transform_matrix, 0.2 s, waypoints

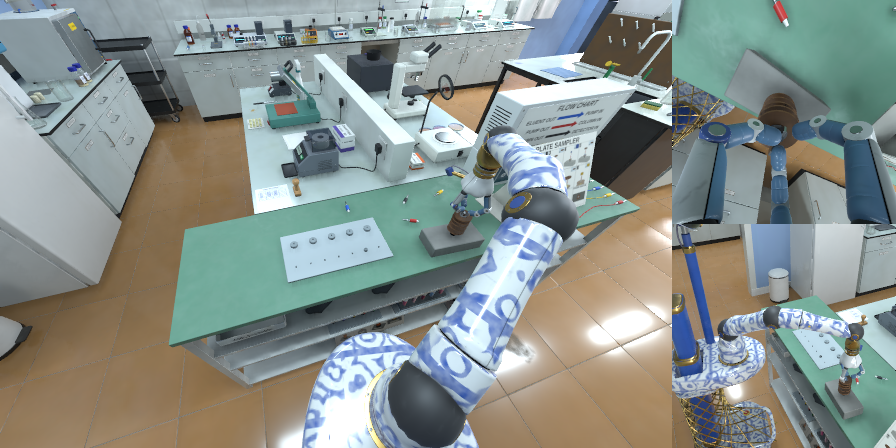R 556 -341 160, 0 -1 -100, 22 -98 1, 19, tips 0 -12 128, 16 9 133, -21 5 134. Base. Camera 19 142 732, 67 -7 -74, -10 -99 0
matrix: 0.976 0.218 -0.001 0.556 0.218 -0.976 -0.013 -0.341 -0.003 0.013 -1.000 0.160; gripper: 0.019; thumb: 0.000 -0.012 0.128; index: 0.016 0.009 0.133; middle: -0.021 0.005 0.134
base: 0.000 0.000 0.000

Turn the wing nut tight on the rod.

matrix: 0.927 0.376 0.002 0.557 0.376 -0.927 -0.013 -0.338 -0.003 0.012 -1.000 0.171; gripper: 0.020; thumb: 0.000 -0.014 0.129; index: 0.016 0.010 0.132; middle: -0.020 0.000 0.132
